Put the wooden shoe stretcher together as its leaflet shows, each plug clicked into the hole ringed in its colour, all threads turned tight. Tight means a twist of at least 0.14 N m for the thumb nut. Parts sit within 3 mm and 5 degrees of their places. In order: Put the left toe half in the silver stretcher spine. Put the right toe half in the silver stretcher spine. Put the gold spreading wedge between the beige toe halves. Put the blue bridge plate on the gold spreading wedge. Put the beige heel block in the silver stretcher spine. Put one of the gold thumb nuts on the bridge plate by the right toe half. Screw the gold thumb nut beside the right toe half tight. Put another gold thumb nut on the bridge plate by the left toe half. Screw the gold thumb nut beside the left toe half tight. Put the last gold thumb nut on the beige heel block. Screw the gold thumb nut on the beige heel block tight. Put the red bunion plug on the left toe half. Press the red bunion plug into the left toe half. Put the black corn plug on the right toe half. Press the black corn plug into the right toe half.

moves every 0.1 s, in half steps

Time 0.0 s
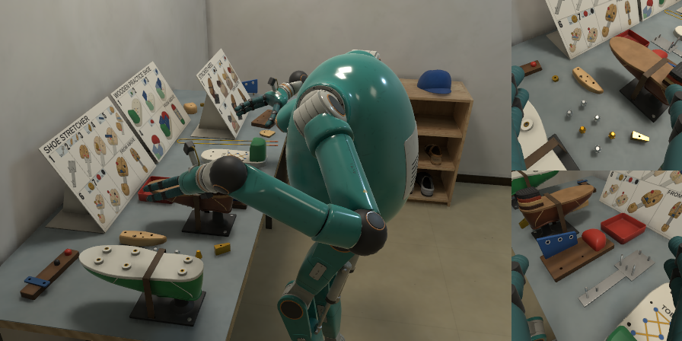C528 R497656634429533437433497574126t500425646i512574647m488574647e598680677 L454639495447548570580501560126t500575645i512426647m488426647e552643450

hold
hold
B500498501
B501495501
B501492502
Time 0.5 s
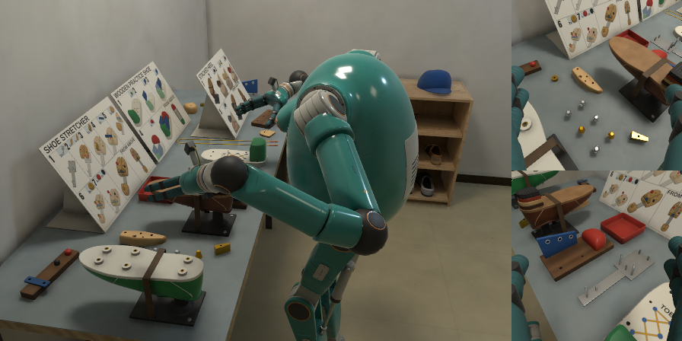C528 R497656635430533437433497574126t500425646i512574647m488574647e598680678 L454639496447548570580500560126t500575645i512426647m488426647e553643451

B501490502
B502488503
B502486504
B502483504
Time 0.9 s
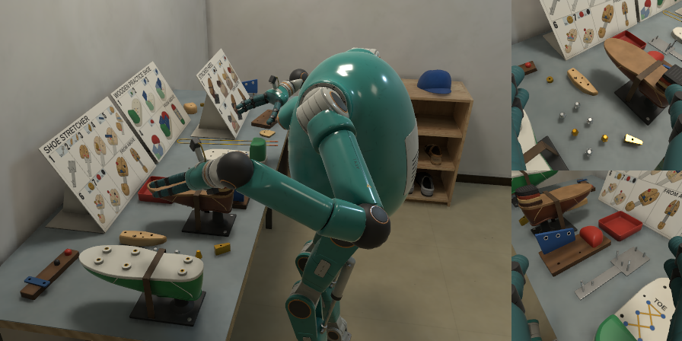C528 R498656640430533436432497573126t500425646i512574647m488574647e599680683 L457639500446548570579500561126t500575645i512426647m488426647e555643456

B503481504
B503479505
B503477506
B504475507
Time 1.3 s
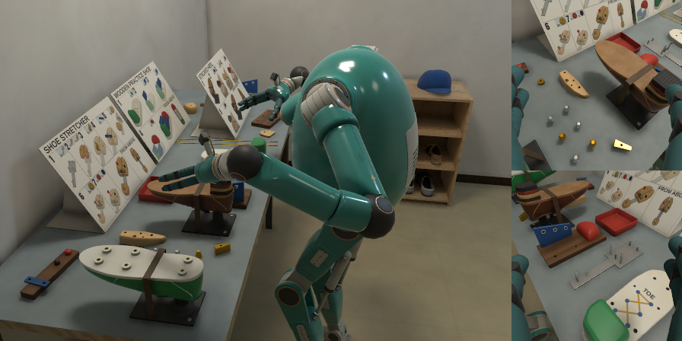C528 R500656648431533435431497572126t500425646i512574647m488574647e600680692 L461639508445548569578500562126t500575645i512426647m488426647e560643465

B504474507
B504472507
B504470507
B505468508
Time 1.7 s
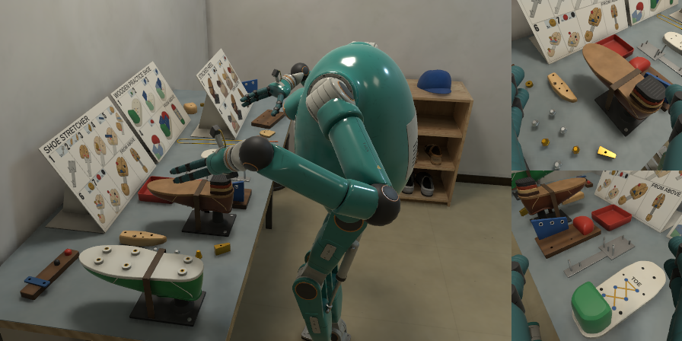C528 R502656659433533434429497571126t500425646i512574647m488574647e601680705 L466639517444547567577500564126t500575645i512426647m488426647e566643476

B505467509
B505465509
B505464509
B505463509
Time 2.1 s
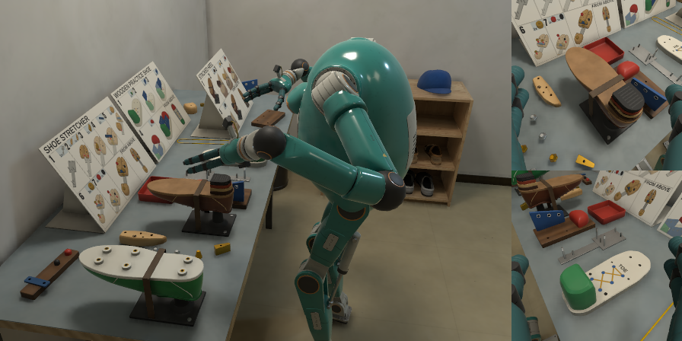C528 R505656672434533432427497569126t500425646i512574647m488574647e602680720 L472639530442548566575501566126t500575645i512426647m488426647e573643491

B506462509
B506461509
B506461510
B506461510
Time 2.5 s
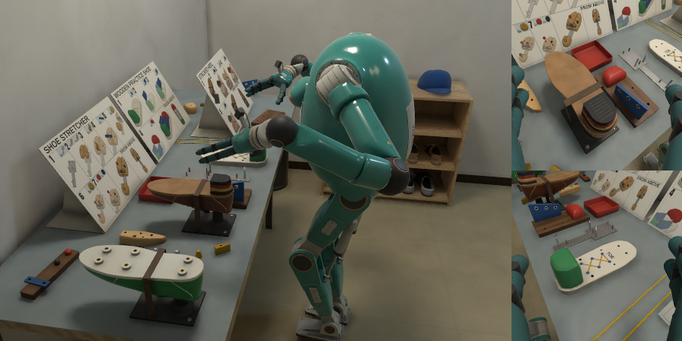C528 R507656687436533430425497567126t500425646i512574647m488574647e603680737 L479639544440548564573501568126t500575645i512426647m488426647e580643507

B506460510
B506459510
B506459511
B506459511
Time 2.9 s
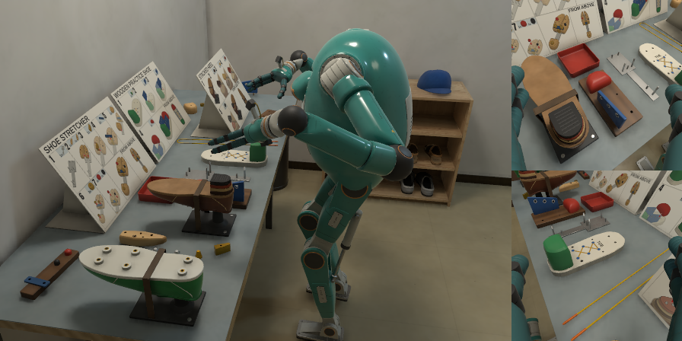C528 R508656702439533428423497564126t500425646i512574647m488574647e603680755 L485639558438548562571501570126t500575645i512426647m488426647e587643525

B506459510
B506460510
B506461510
B506461510
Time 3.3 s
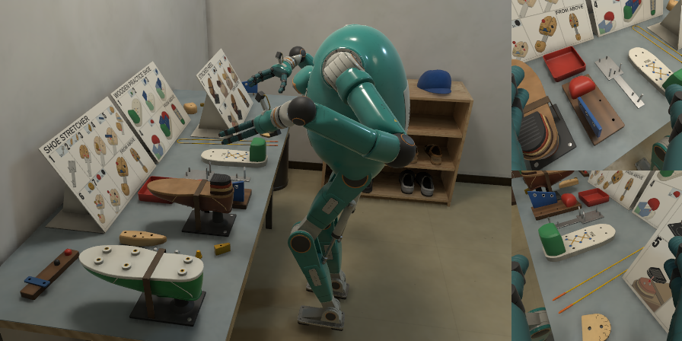C528 R510656715441533427422497562126t500425646i512574647m488574647e603680774 L490639571436548561569501572126t500575645i512426647m488426647e594643543

B506461509
B505462509
B505464509
B505465509
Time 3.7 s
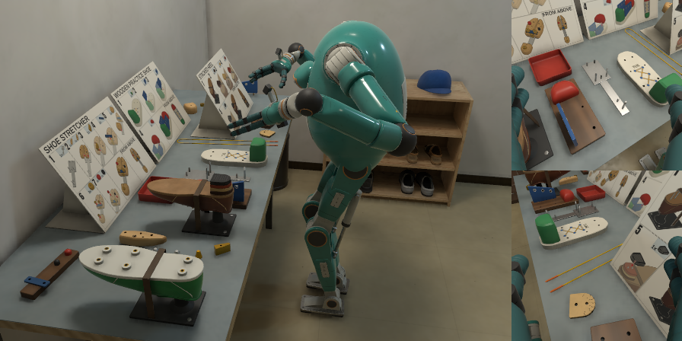C528 R511656731443533425420497560126t500425646i512574647m488574647e602680790 L496638586434548559567501574126t500575645i512426647m488426647e600643559

B505466509
B505467508
B505469508
B504470508
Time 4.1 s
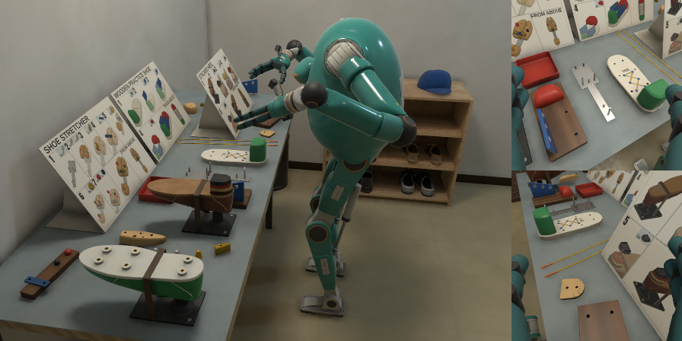C528 R511656743445533423418497558126t500425646i512574647m488574647e601680805 L499639598433548557565501576126t500575645i512426647m488426647e605643574

B504472507
B504474506
B504476506
B503478506
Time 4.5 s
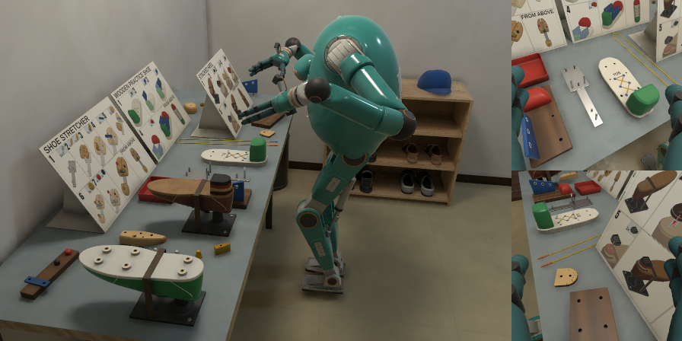C528 R511656753446533422417497556126t500425646i512574647m488574647e600680817 L502639607432548556563501577126t500575645i512426647m488426647e608643586

B503480505
B502482504
B502484504
B502487504
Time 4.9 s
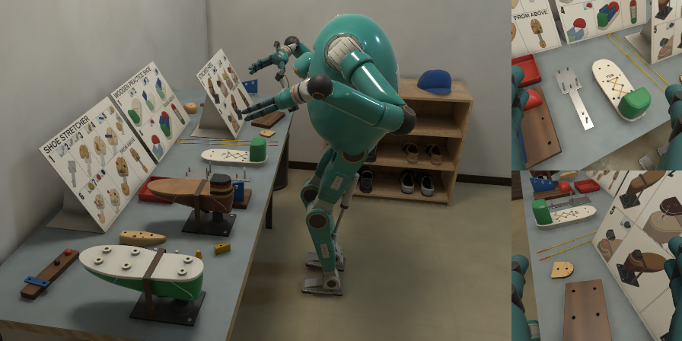C528 R511656760447533422416497555126t500425646i512574647m488574647e599680825 L504639614431548555562501578126t500575645i512426647m488426647e610643594

B502489503
B501491502
B501494501
B500496501
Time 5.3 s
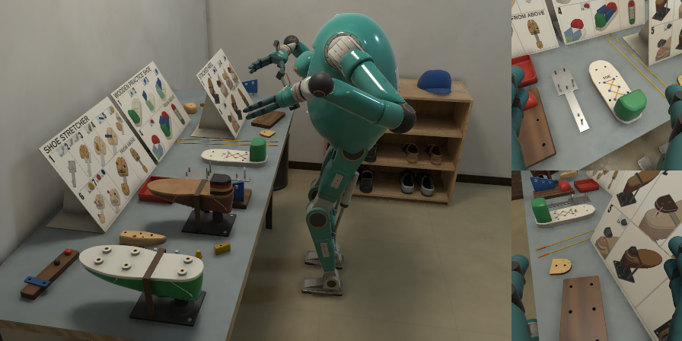C528 R511656763448533421416497554126t500425646i512574647m488574647e598680829 L505639617431548554562501578126t500575645i512426647m488426647e611643598

hold
hold
hold
hold
hold
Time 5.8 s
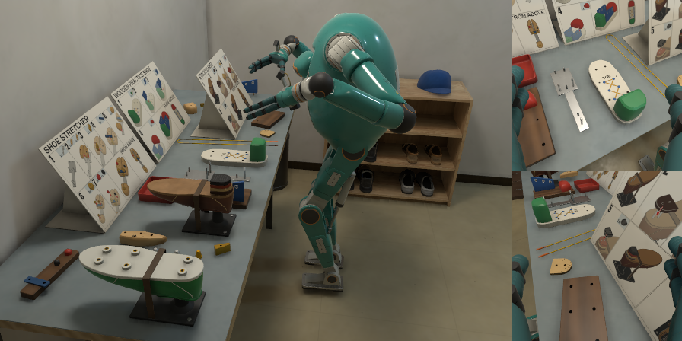C528 R511656763448533421416497554126t500425646i512574647m488574647e598680830 L505639617431548554562501579126t500575645i512426647m488426647e612643599

R495484515502504498500
R491468533504508498500
R490466561508512495500
R490472585509514491500
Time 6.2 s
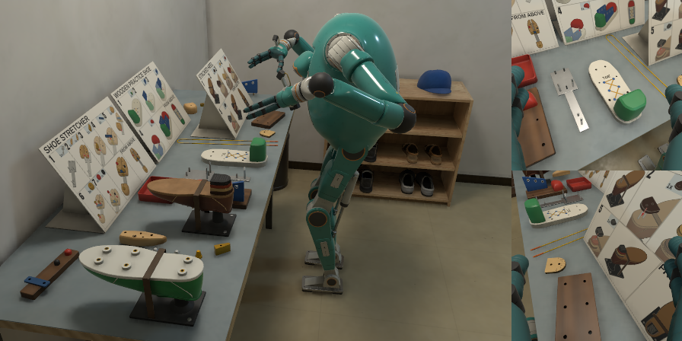C528 R510651770444536425419497559126t500425646i512574647m488574647e596677835 L505639617431548554562501579126t500575645i512426647m488426647e612643599

R496476599509516491500
R500478600509518491500e522464538
R492482599511520489500e512464535
R476482597511520489500e494460537
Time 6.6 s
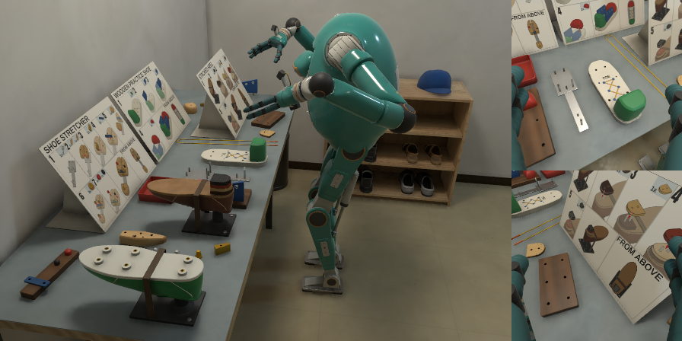C528 R508646792438546436427498569126t500425646i512574647m488574647e599668844 L505638617431547554562501579126t500575645i512426647m488426647e612643599

R453484589509518491500e476460537
R436486583507516491500e459460532
R427488578505514491500e448462527
R425488574505514493500
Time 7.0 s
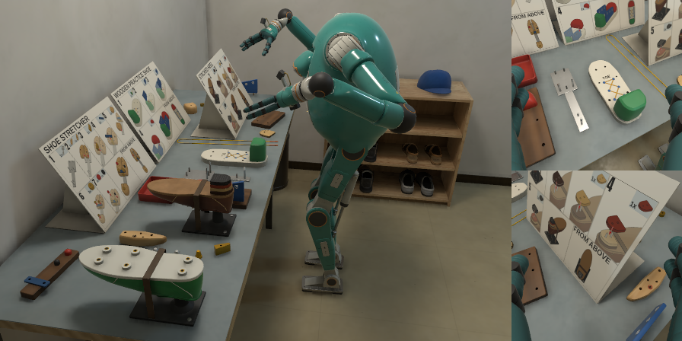C528 R496643811435553446436499577126t500425646i512574647m488574647e591659851 L505639617431548554562501579126t500575645i512426647m488426647e612643599

R423490572505514493500
R423488572505512493500
R423490574503512494500
R425490574504512496500
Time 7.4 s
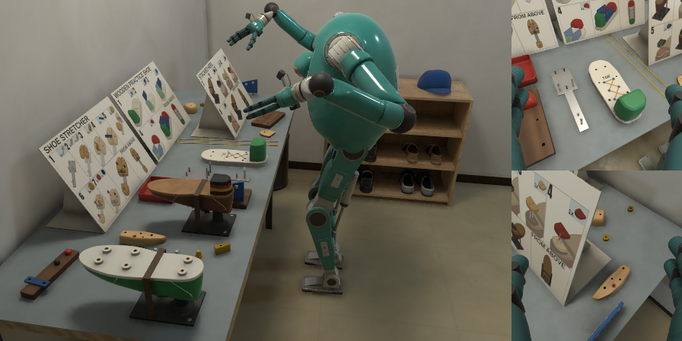C528 R479642827434559453443500582126t500425646i512574647m488574647e579651855 L505639617431548554562501579126t500575645i512426647m488426647e612643599

R429490575506512495500
R437490575505512493500
R452490565503512494500
R467492550502510496500
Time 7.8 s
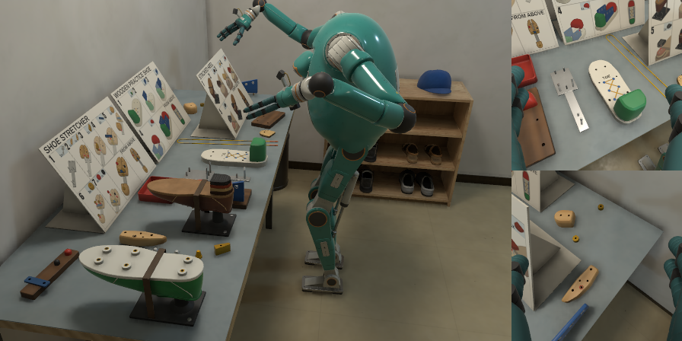C528 R466640842433563460449501586126t500425646i512574647m488574647e568642856 L505639617431548554562501579126t500575645i512426647m488426647e612643599

R482496526502506498500
hold
hold
R500500500
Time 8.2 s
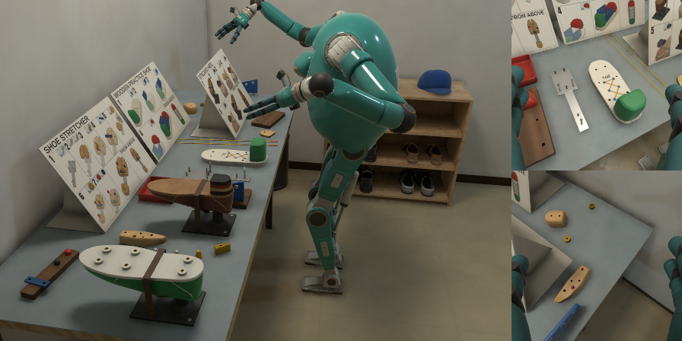C528 R464640846433564463451500587126t500425646i512574647m488574647e566640856 L505639617431548554562501579126t500575645i512426647m488426647e612643599

Rt500504500i500496500m500496500
R496504498501504494500t500512500i500488500m500488500
R489510495503510486500
R485514493504514478500t500510499i500490499m500490499
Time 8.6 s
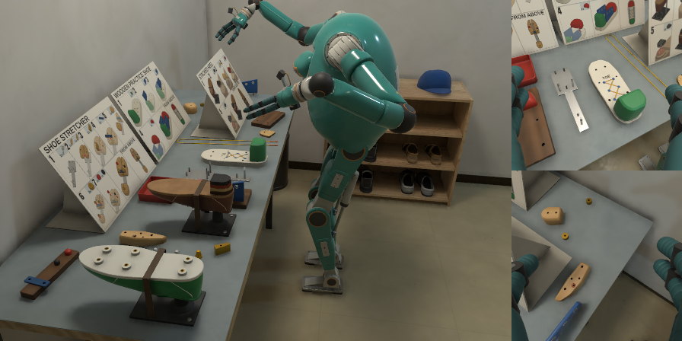C528 R462641845436569466456502590109t500436646i512562647m488562647e564639856 L505639617431548554562501579126t500575645i512426647m488426647e612643599

R481520492503520470500t500507499i500489499m500489499
R477522492502522464500t500506500i500489500m500489500
R475524490504524463500t500506500i500488500m500488500
R475524490504524463500t500506500i500487500m500487500
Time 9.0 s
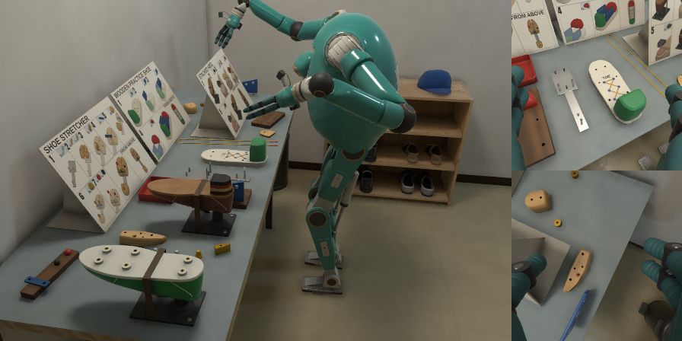C528 R458646844452585478473509596088t500444646i512549647m488549647e554632853 L505639617431548554562501579126t500575645i512426647m488426647e612643599

R475526490504524461500t500508500i500488500m500488500
R475526490504522461500t500508500i500489500m500489500
R475526490504522463500t500509500i500495500m500495500
R475526490504524463500t500509500i500496500m500496500
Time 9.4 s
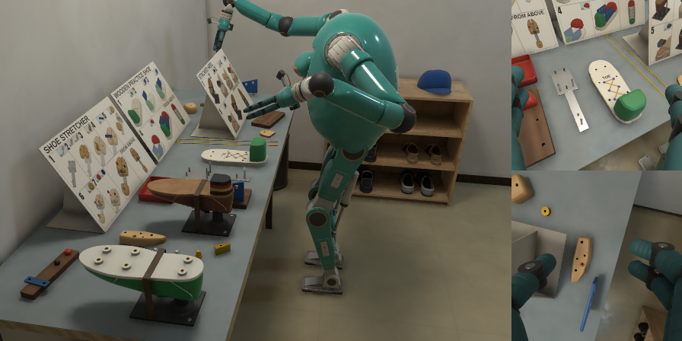C528 R453652842474596486492512599067t500454645i512538647m488538647e540624844 L505639617431548554562501579126t500575645i512426647m488426647e612643599

R475528490504524463500t500509500
R477536486505520467500t500501500i500496500m500496500
R478548482503518472500t500501500i500499500m500499500
R488562477504514480500t500504500i500498500m500498500
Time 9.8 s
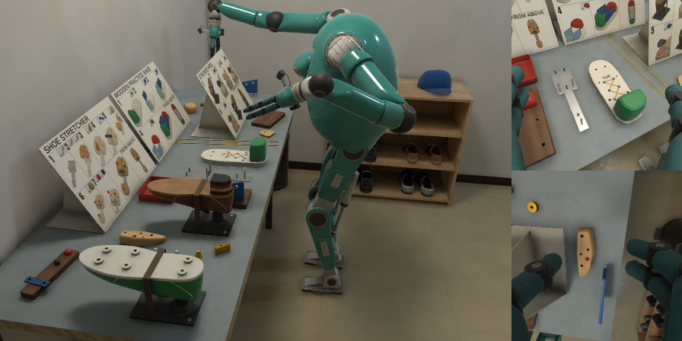C528 R449661839496600491509509599060t500458646i512535647m488535647e525616829 L505639617431548554562501579126t500575645i512426647m488426647e612643599

R497574472503508490500t500516498i500490499m500490499
R505582473502504496500t500504500i500501500m500501500
R508578475
R512572477500500500500
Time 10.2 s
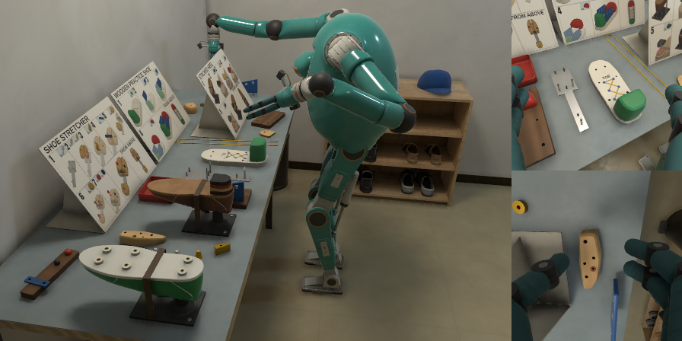C528 R451678833499600492512508599053t500465645i512535647m488535647e525624826 L505639617431548554562501579126t500575645i512426647m488426647e612643599

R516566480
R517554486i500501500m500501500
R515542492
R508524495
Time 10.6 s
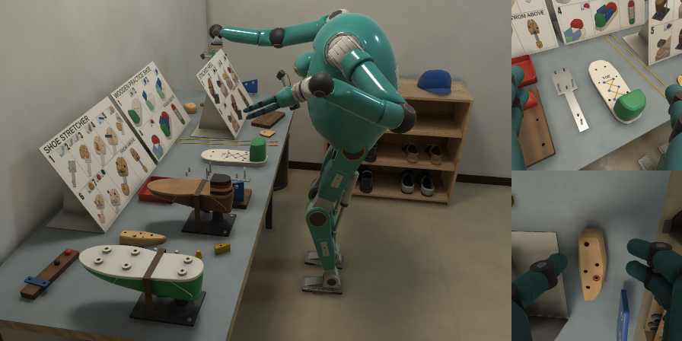C528 R454688830499600492512508599055t500463646i512536647m488536647e529634828 L505639617431548554562501579126t500575645i512426647m488426647e612643599

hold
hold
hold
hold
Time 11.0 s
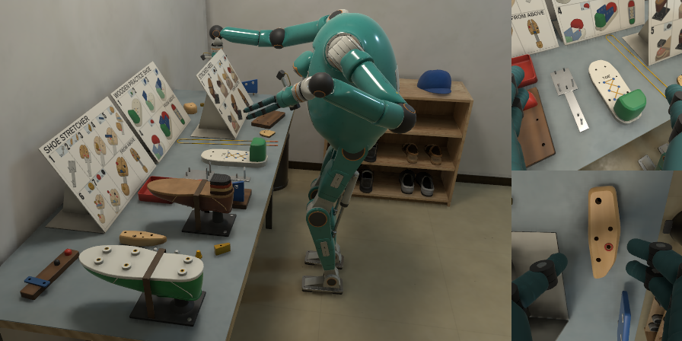C528 R454689830499600492512508599055t500463646i512536647m488536647e529635828 L505639617431548554562501579126t500575645i512426647m488426647e612643599

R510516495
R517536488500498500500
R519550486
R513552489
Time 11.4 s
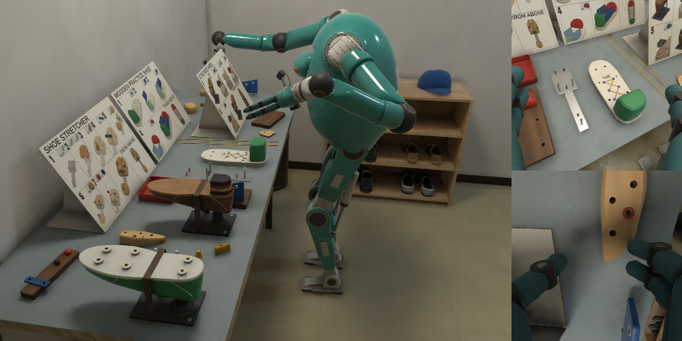C528 R457697827499600492511508599055t500463646i512536647m488536647e532640829 L505639617431548554562501579126t500575645i512426647m488426647e612643599

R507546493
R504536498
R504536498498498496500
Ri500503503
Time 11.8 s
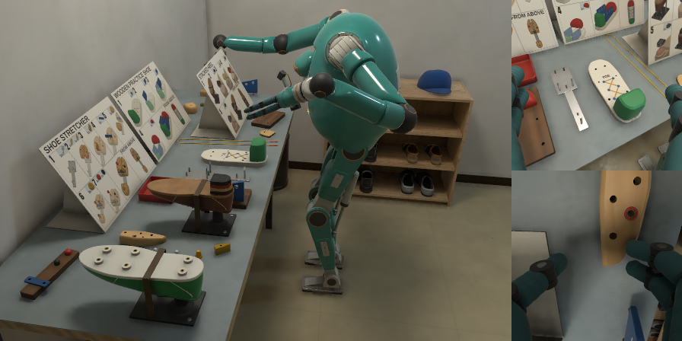C528 R457699828497600494511506599054t500463646i512534643m488536647e533642829 L506639617431548554562500578126t500575645i512426647m488426647e612643599

Ri500504505
hold
R504528496i500505506
R504514496i500506507
